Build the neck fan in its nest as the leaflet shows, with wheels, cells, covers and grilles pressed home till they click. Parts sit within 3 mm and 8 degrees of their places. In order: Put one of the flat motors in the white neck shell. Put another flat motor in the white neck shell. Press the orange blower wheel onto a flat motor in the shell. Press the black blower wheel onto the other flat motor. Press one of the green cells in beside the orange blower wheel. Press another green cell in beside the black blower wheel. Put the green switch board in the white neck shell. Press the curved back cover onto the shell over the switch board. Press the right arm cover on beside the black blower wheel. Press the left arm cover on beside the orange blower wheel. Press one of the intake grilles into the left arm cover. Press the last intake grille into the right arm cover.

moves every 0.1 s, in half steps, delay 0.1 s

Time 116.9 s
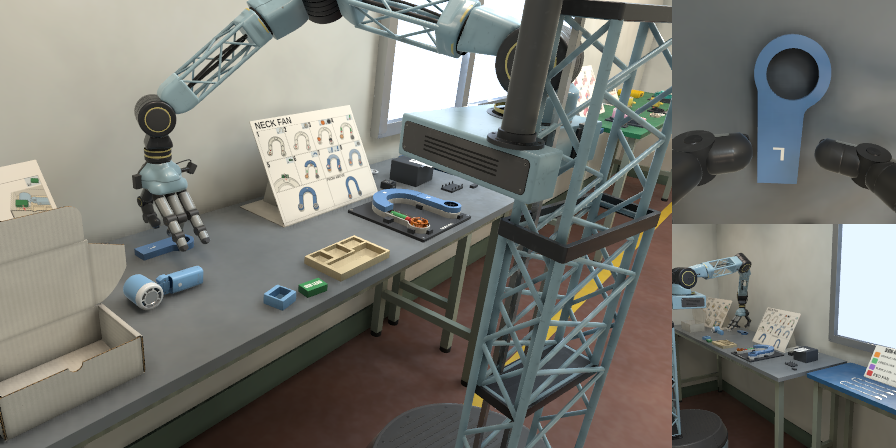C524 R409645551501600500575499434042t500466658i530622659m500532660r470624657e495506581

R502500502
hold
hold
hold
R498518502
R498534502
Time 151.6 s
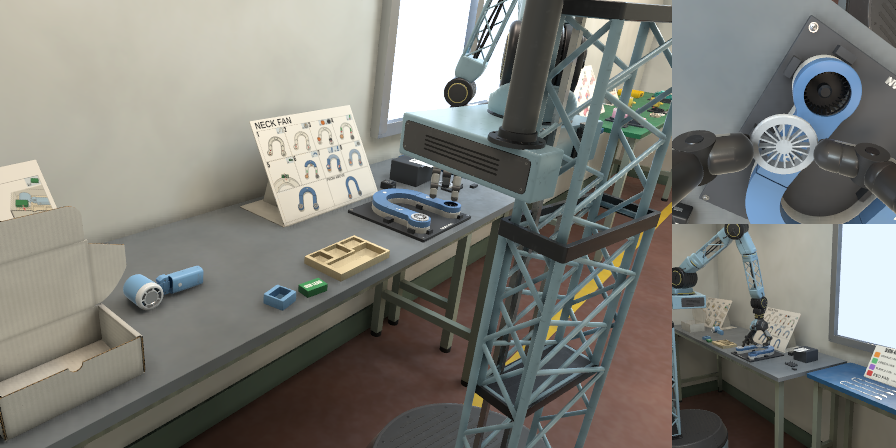C524 R595635640500600501478501402040t500467658i530606671m500531660r470605671e620455620

R499530463e491522516
R499518484e500516510
hold
hold
hold
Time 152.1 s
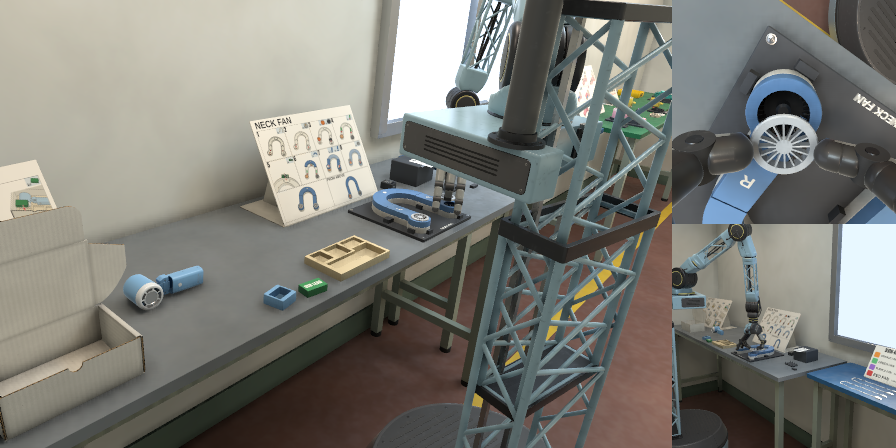C524 R595639634500600500479500402040t500467658i530606671m500531660r470605671e619457623

R511506498
R521514496
R521520496
R513522498t500502499m500496499
R504516501t500501500m500499500
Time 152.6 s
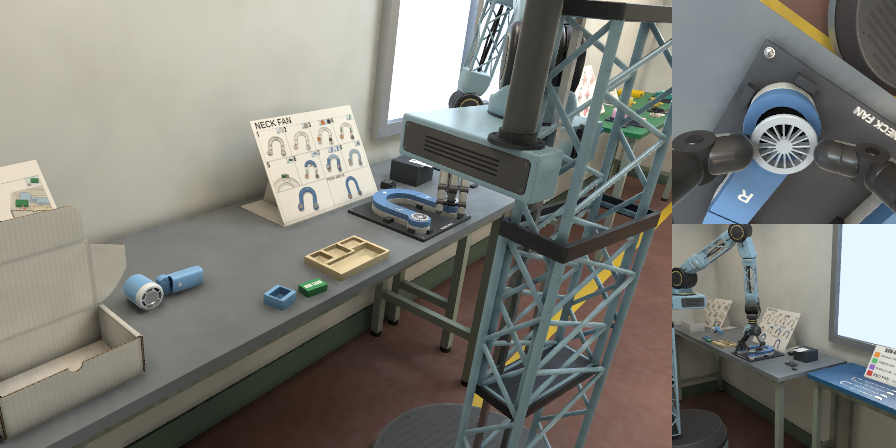C524 R599643633500600500479500402040t500467658i530606671m500531660r470605671e621461624

Rt500499500m500501500
hold
Rt500499500m500502500
Rt500498500m500502500
Ri500503498r500504498
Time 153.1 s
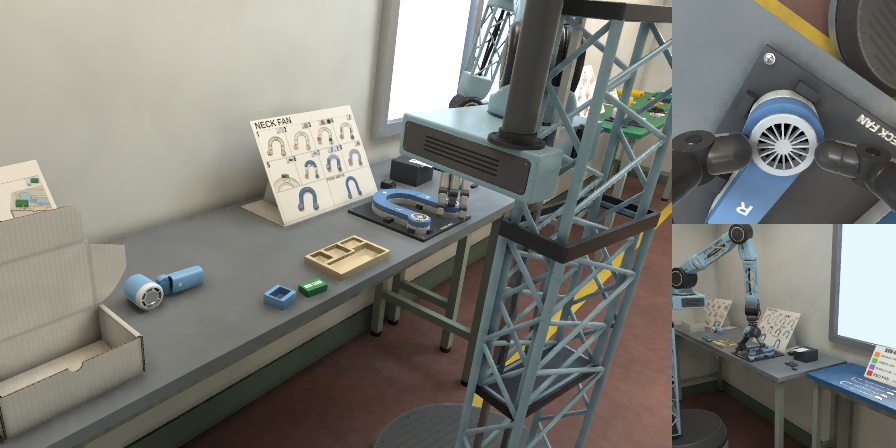C524 R599644633500600500479500402042t500466658i530606671m500532660r470605671e622462625

Ri500511493r500511493
R500498500t500501500i500514490m500499500r500514490
R500492498i500514490r500512491
R498488498i500509493r500510492
R498490498i500506495
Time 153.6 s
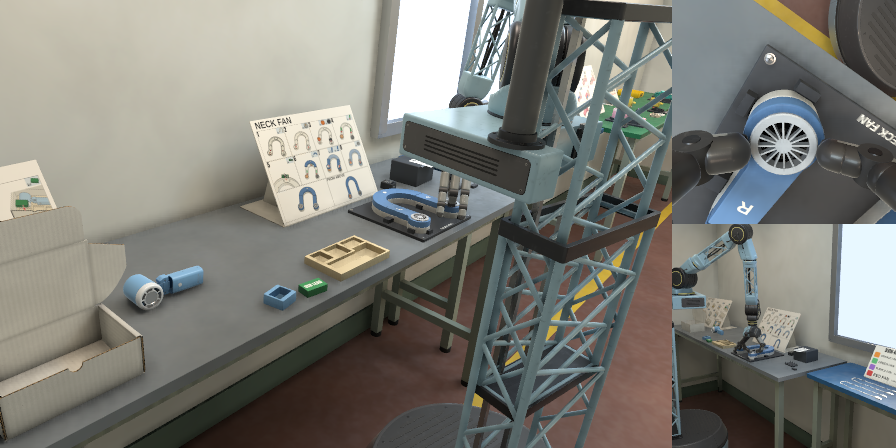C524 R599643633500600500479500402043t500466658i530621661m500532660r470619662e621460624

Rr500504497
hold
Rt500503500m500498500
Rt500501500m500499500r500501499
Rt500503499i500501499m500497499r500499500
Rt500501500i500502498m500499500r500502498
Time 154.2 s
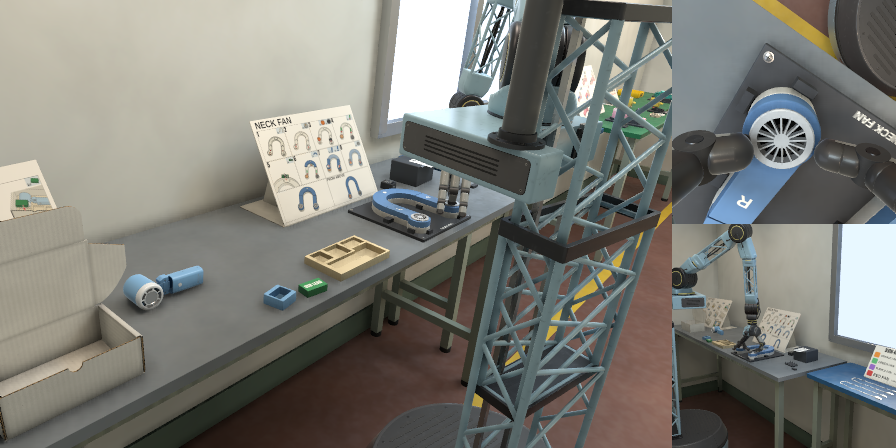C524 R599642633500600500479500402040t500467658i530622659m500531660r470623659e621460624

hold
Rt500502499i500501499m500497499r500503498
Rt500501500i500503497m500499500r500504496
Rm500499500r500503497
Rt500502500i500501499m500497500r500498501
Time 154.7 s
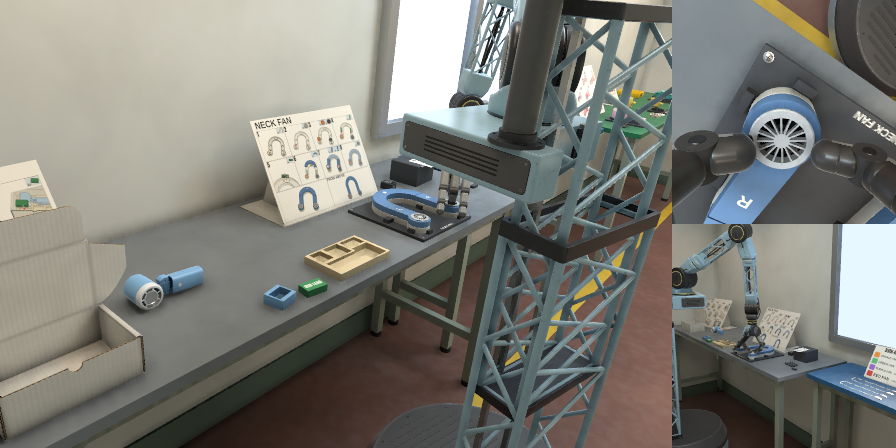C524 R599642633500600500479500402036t500469657i530621661m500528659r470623659e621460624

R500506500t500500501i500504496m500500501r500501499
R500512500t500502499i500502498m500497499r500498502
R500516500t500501500i500505496m500501501r500503498
R500516500
R500518500t500500501
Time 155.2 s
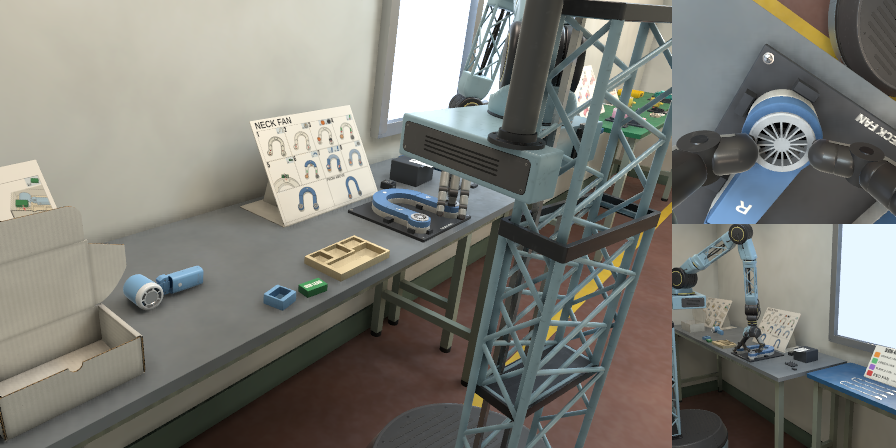C524 R599644633500600500479500402033t500471657i530620661m500527658r470624658e622462625

R500524500t500499502i500504496
R500522500m500502503
Rm500501503
R500510500i500504496m500501503
R500500500t500497503i500503497m500503504
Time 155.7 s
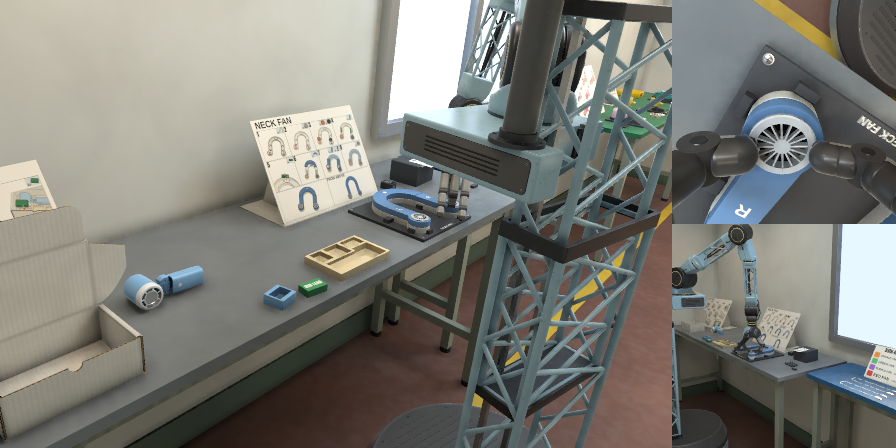C524 R599645633500600501479501402033t500470655i530621660m500527657r470625657e623463625

R500494500t500496502m500504503
R500490500
R498492500m500504501
Ri500503497
R500498500m500501500
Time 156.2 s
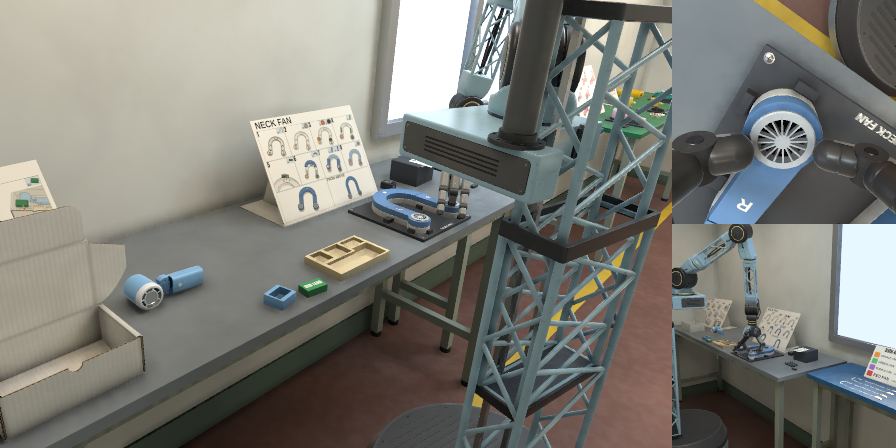C524 R599643633500600500479500402040t500467658i530620661m500531660r470625657e620460624

hold
R500496500i500503497
R500482500
R500462500i500503497
R500440500i500506494e514448462
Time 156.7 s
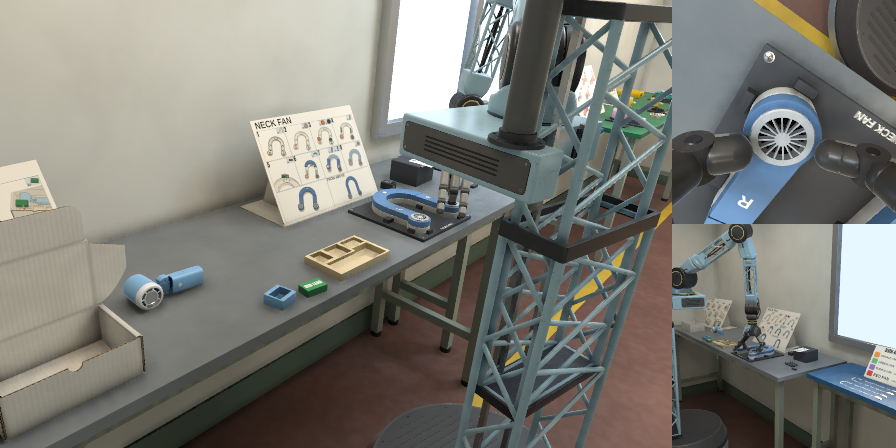C524 R599640633500600500479500402042t500466658i530618663m500531660r470625657e618456622

R500428498i500507494e551444449
R502418498t500498500m500502500e569444438
R500410498t500494504i500503497m500506504e569442428
R498410500t500491510i500503497m500509510e562444427
R500430500t500492510m500508510e546460442
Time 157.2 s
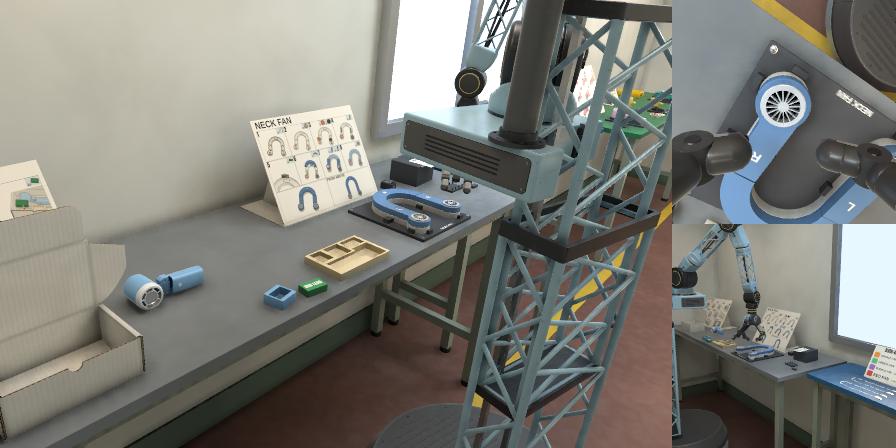C524 R599620633500600501479501402048t500464660i530622660m500535662r470625657e632441605

R500456500i500503497
Rt500497503i500505496
R500496500t500497502
R500500500t500499500
Rt500501499
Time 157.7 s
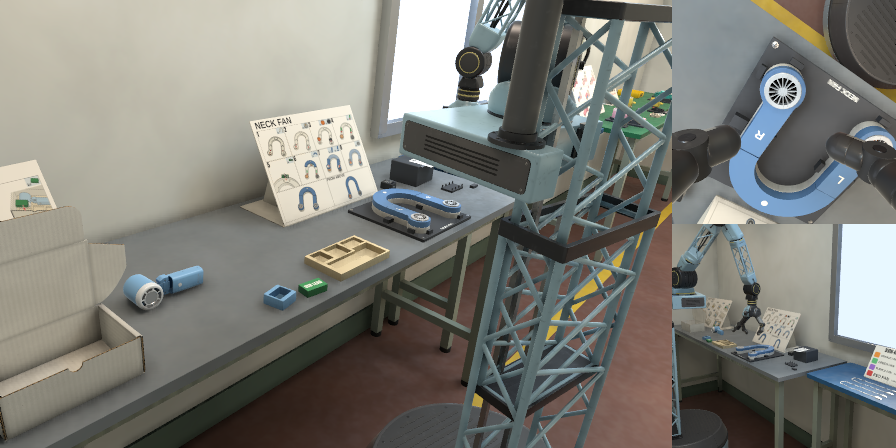C524 R599612633500600500479500402063t500455670i530623659m500541671r470625657e635437601

hold
hold
hold
hold
hold
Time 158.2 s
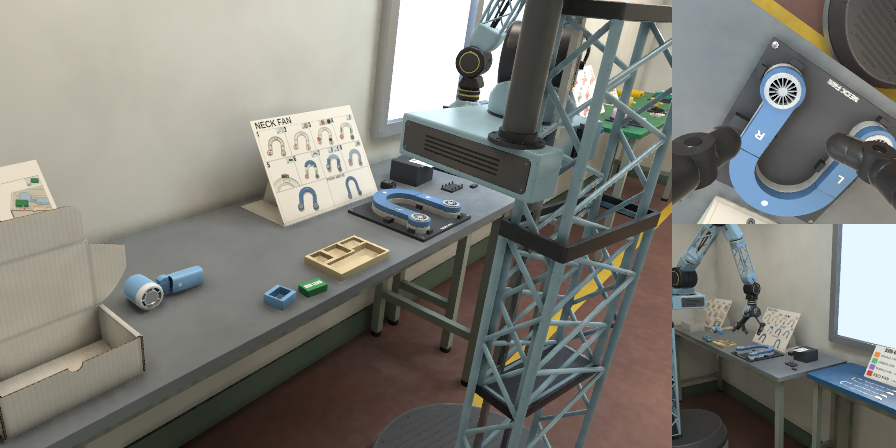C524 R599612633500600500479500402061t500457669i530623658m500541671r470625657e635437601

hold
hold
hold
hold
hold
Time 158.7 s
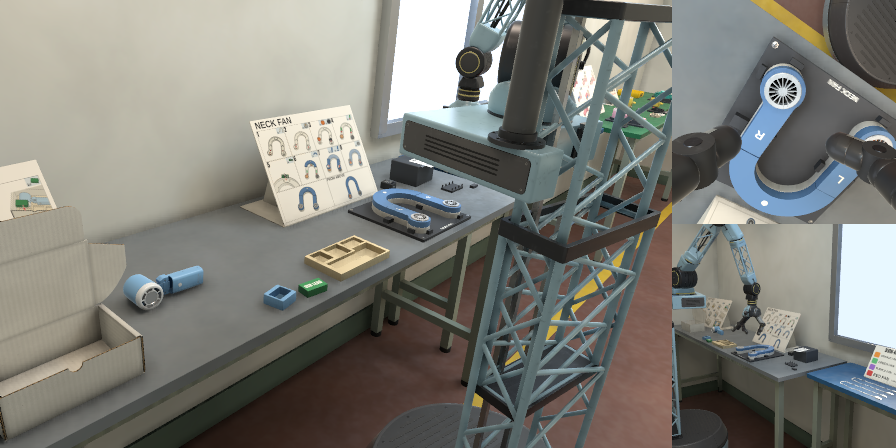C524 R599612633500600500479500402061t500457669i530623658m500541671r470625657e635437601

done
